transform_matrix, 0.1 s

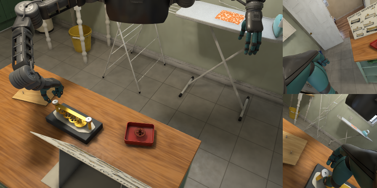R 504 -357 128, 0 1 -100, -86 52 0, 33, tips 15 23 124, 24 71 125, 6 71 125, -10 40 66. L 382 467 378, 0 0 -100, -100 0 0, 96, tips 15 12 123, 21 -106 124, 4 -106 125, -13 -107 122. Base. Camera 1291 45 906, -73 0 -68, -3 100 3
right matrix: -0.517 -0.856 0.002 0.504 -0.856 0.517 0.006 -0.357 -0.006 0.002 -1.000 0.128; gripper: 0.033; thumb: 0.015 0.023 0.124; index: 0.024 0.071 0.125; middle: 0.006 0.071 0.125; ring: -0.010 0.040 0.066
left matrix: 0.000 -1.000 0.000 0.382 -1.000 0.000 0.001 0.467 -0.001 0.000 -1.000 0.378; gripper: 0.096; thumb: 0.015 0.012 0.123; index: 0.021 -0.106 0.124; middle: 0.004 -0.106 0.125; ring: -0.013 -0.107 0.122
base: 0.000 0.000 0.000

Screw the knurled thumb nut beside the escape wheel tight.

right matrix: -0.176 -0.984 0.000 0.500 -0.984 0.176 0.006 -0.357 -0.006 0.001 -1.000 0.153; gripper: 0.055; thumb: 0.015 0.010 0.124; index: 0.024 0.084 0.125; middle: 0.006 0.085 0.125
left matrix: 0.000 -1.000 0.000 0.381 -1.000 0.000 0.001 0.467 -0.001 0.000 -1.000 0.377
